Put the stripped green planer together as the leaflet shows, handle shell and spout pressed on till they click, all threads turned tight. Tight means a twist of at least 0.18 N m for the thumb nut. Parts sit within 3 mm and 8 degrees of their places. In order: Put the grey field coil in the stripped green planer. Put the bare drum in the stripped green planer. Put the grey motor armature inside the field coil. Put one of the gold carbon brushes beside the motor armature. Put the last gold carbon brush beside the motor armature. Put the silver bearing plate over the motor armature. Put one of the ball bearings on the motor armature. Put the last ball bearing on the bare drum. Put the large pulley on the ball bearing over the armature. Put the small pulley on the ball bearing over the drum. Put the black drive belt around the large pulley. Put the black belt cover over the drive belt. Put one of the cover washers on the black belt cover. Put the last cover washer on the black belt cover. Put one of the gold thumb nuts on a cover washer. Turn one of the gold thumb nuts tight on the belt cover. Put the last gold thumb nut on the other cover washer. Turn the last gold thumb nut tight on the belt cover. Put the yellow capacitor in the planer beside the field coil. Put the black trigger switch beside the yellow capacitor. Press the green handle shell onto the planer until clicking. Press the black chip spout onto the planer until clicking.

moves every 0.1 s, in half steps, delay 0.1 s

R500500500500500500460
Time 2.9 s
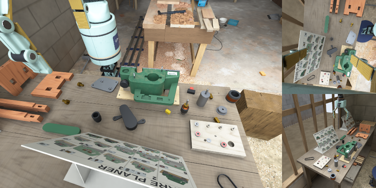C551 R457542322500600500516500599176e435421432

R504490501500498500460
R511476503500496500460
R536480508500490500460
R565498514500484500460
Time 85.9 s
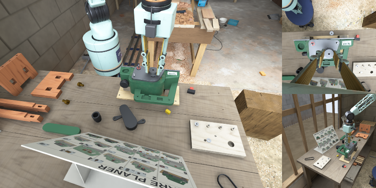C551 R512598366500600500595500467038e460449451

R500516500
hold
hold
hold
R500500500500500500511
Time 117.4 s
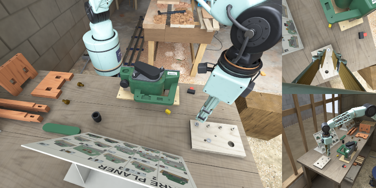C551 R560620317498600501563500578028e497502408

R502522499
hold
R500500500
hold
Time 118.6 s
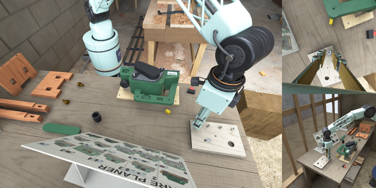C551 R558632318500600500563500578028e496502408

R500512500
hold
hold
hold
R500498500500500500486
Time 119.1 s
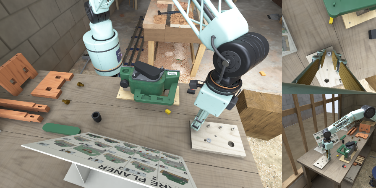C551 R558634318500600500563500578028e497503407

hold
hold
hold
R500498500
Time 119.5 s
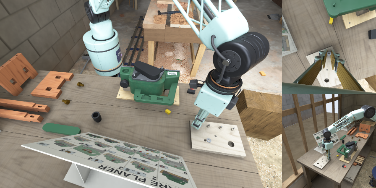C551 R558634318500600500563500578016e497503408

R500484500
R500466500
R498446501
R495432504502502499500
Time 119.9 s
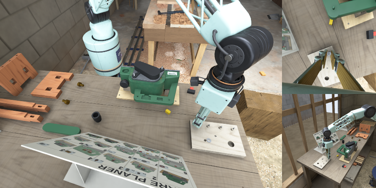C551 R558629318500600499563501578016e496501408

R485416511
R472404519500504500500
R455408531500504500500
R441420541501506502500
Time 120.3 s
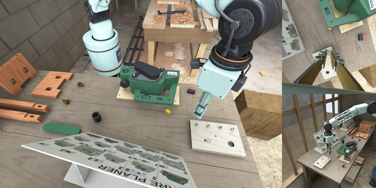C551 R554612321501600499565500576016e492492413

R425436550502506501500
R418450559502506501500
R410462561502506501500
R410466561503506503500
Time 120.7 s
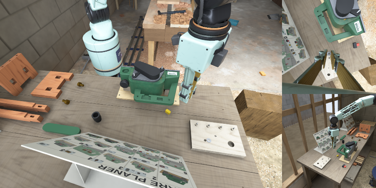C551 R539600331501600498568501574016e480474424

R410468561505506503500
R412468560505506503500
R410468561505506503500
R411468563503506503500
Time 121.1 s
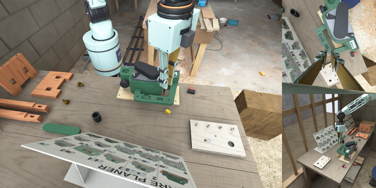C551 R518592345502600498571500570016e464456439

R411468563503506503500
R408470562504506505500
R410478561506506505500
R413494558506506505500
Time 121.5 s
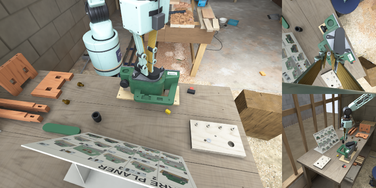C551 R500586358501600498574500567016e452446452

R432522546
R457550530503502503500
R481556512
R493542504
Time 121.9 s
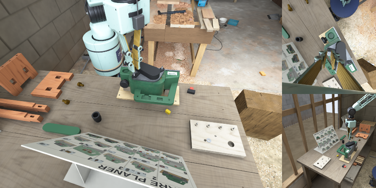C551 R490592365501600499575499566016e448443456

R500522500
hold
hold
hold
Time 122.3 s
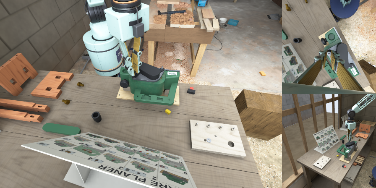C551 R490596365500600500575500566016e449445453

R501504502
R501510502
R501514502
R500512500
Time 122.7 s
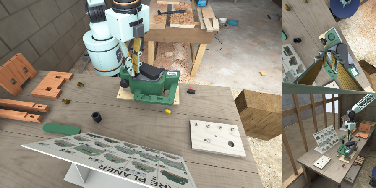C551 R490597365500600500575500566016e449445453

R500512500
R499512498
R500510500
hold
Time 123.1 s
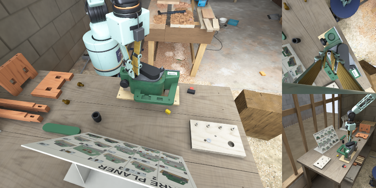C551 R490600365500600500575500566016e450446451

hold
hold
R500500500500500500511
hold
hold
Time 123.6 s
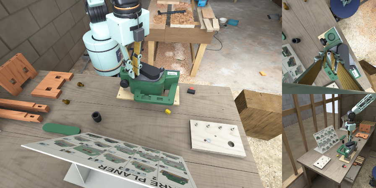C551 R490600365500600500575500566017e450446451

hold
R500498500
R500484500
R502464499498496501500
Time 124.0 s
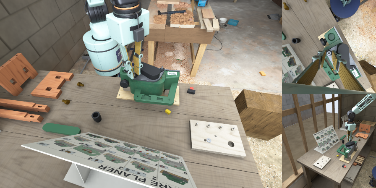C551 R490599365500600500575500566027e450445452

R508442493494486502500
R518432484491476505500
R542444466486464509500
R566466448483456512500
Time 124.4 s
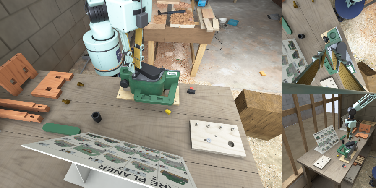C551 R494587362498600494564506577027e450443458

R583496435481450514500
R586520432480446517500
R585536430477440520500
R586538432475438522500
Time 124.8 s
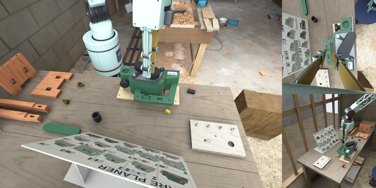C551 R510589348491598480530522593027e462449452

R584536434476438524500
R584534434477440526500
R581534436478440530500
R581534436476440532500
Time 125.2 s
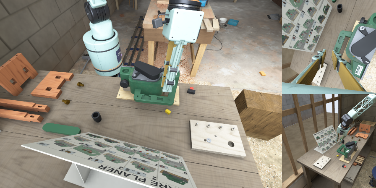C551 R527596335485592463483535592027e477457446

R581536436478442536500
R583534437480444537500
R586536432481446541500
R584536432482446543500
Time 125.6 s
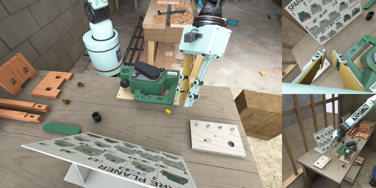C551 R542601324480584449446534577027e489466442

R588538431482450543500
R584538432482454543500
R581548437483458541500
R569560445485464538500
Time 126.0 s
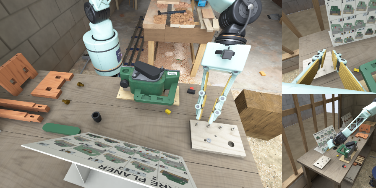C551 R559609311475572436416517551027e505482435

R548570460487470531500
R528570477489478524500
R511556488491486513500
R505544496495492506500
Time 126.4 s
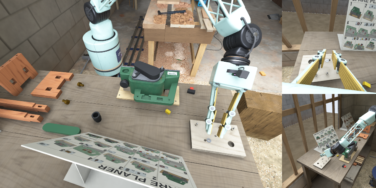C551 R568623303473563427406500535027e519501429

R500522500
hold
hold
hold
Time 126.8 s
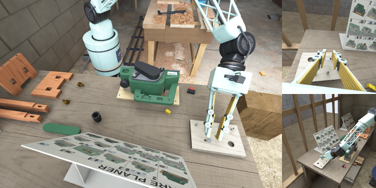C551 R568626303474562426406500533027e520502429

R499518496
R496536495
R498544494
R499534496
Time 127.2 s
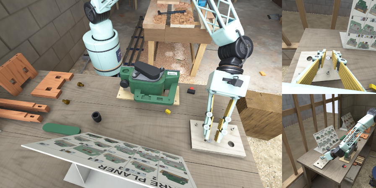C551 R567631303474562426406500533027e521504428

R500520500
hold
R500504500499498498500
hold
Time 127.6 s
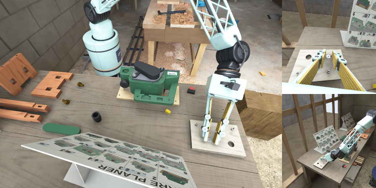C551 R567634303474561425406500533027e522506427

hold
R500504500500500500487
hold
hold
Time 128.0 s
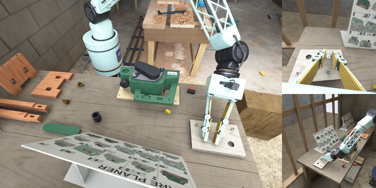C551 R567634303474561425405500532027e522506427

R499502498502500499500
hold
hold
R500498500
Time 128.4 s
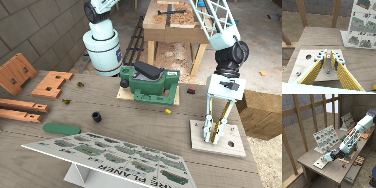C551 R567634302475562425405500532016e521506427

R500484500
R497464505
R488446522
R476440543
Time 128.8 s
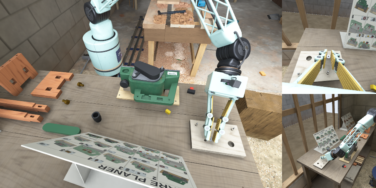C551 R566628304475561425405500532016e519502429

R463438564
R453444579
R448448589
R446450590
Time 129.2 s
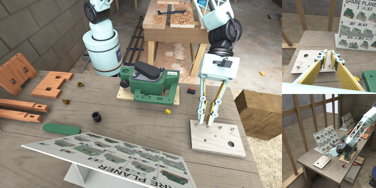C551 R558616319477561424405502531016e512484440

R446450590
R446450590
R448450589
R445450588
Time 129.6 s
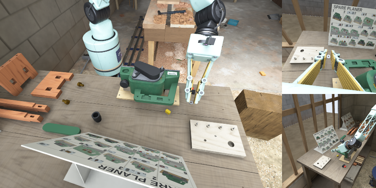C551 R548607335477561424405502530016e505472449

R445450588
R445450588
R446450590
R445450588
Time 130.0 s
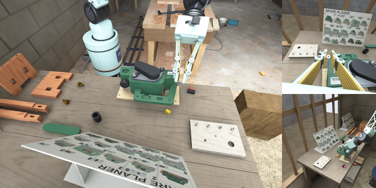C551 R536596356477561424405502530016e492456466

R447450587
R449456585
R456484574
R467518556
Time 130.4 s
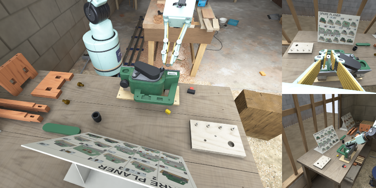C551 R526587373477561424405502530016e482446479

R480536529
R493534512
R501522502
hold
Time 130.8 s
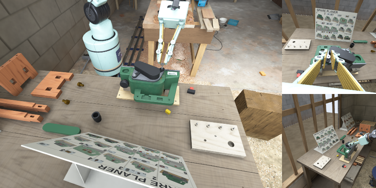C551 R524594377475561425405501532016e485447478

hold
R500500500
hold
R498506501
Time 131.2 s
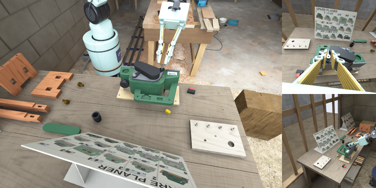C551 R523594377475561425405500532016e485447478

R499512502
R501516502
R501516502
R500520500
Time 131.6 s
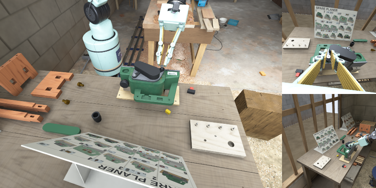C551 R523597377475561425405500532016e487449477

R500520500
R500514500
hold
hold
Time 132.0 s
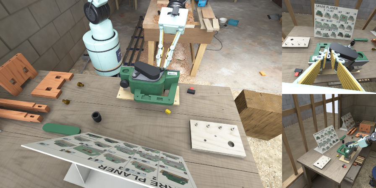C551 R523599377475561425405500532016e489450476

R500500500500500500510
hold
hold
hold
hold
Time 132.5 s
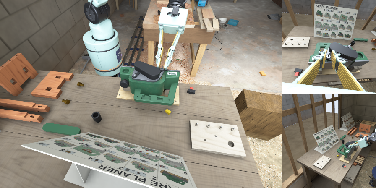C551 R523599377475561425405500532026e489450476

hold
R500498500500500500518
R500484500
R498464501502502499500
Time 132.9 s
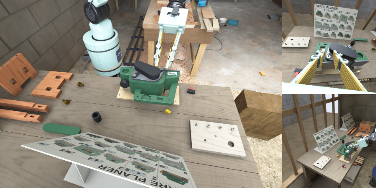C551 R523598377475561425405500532044e488449476

R489442499505506496500
R475430495508514491500
R446438489509520489500
R418458483510524486500
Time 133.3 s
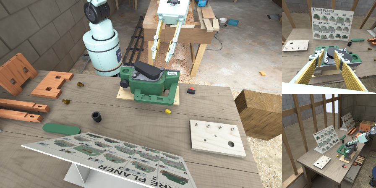C551 R520587377473565429408503538044e480445480

R399490479510528486500
R391512479513532488500
R394526480514534490500
R392528481512538490500
